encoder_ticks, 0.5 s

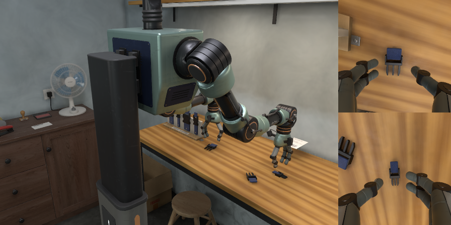R joints 32 -5 58 -5 -90 6, 583 -192 66, 0 0 -100, 100 -6 0, 42, tips 0 -30 146, 12 29 147, -12 29 147. L joints 26 -4 68 -4 -94 104, 557 201 66, 0 0 -100, 22 -98 0, 61, tips 0 40 145, 12 -38 146, -12 -38 146. Torso joints 876. Base. Camera -508 -817 724, 57 75 -33, 79 -61 -2
2414,1989,2707,1996,1024,2120,42,0,-30,146,12,29,147,-12,29,147,2345,1997,2818,2002,982,3233,61,0,40,145,12,-38,146,-12,-38,146,876,0,0,2048

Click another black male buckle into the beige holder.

2431,1994,2624,2001,1089,2124,43,0,-31,146,12,29,147,-12,30,147,2350,2001,2753,2005,1041,3236,62,0,40,145,12,-39,146,-12,-39,146,876,0,0,2048
